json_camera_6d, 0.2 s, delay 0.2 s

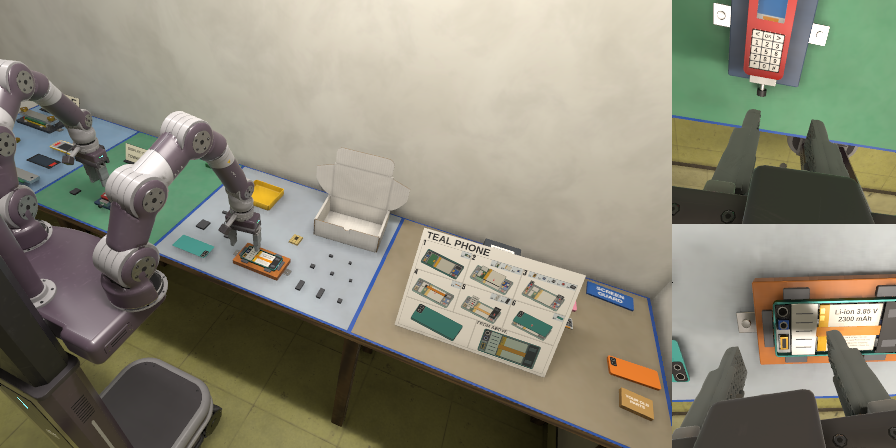R -289 62 1309, -8 74 67, 97 22 -13, 70. L -799 -149 1387, -8 75 66, 91 32 -25, 40. Base. Camera 1008, 8 -74 -67
{"right": {"position": [-0.289, 0.062, 1.309], "rotation": [0.246, -0.635, 0.733, 0.966, 0.219, -0.134], "gripper": 0.070}, "left": {"position": [-0.799, -0.149, 1.387], "rotation": [0.397, -0.586, 0.706, 0.915, 0.316, -0.251], "gripper": 0.040}, "base": [0.000, 0.000, 0.000]}

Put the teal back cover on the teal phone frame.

{"right": {"position": [-0.376, 0.047, 1.320], "rotation": [-0.349, -0.645, 0.680, 0.934, -0.183, 0.306], "gripper": 0.076}, "left": {"position": [-0.799, -0.149, 1.387], "rotation": [0.397, -0.587, 0.706, 0.915, 0.316, -0.251], "gripper": 0.040}, "base": [0.000, 0.000, 0.000]}
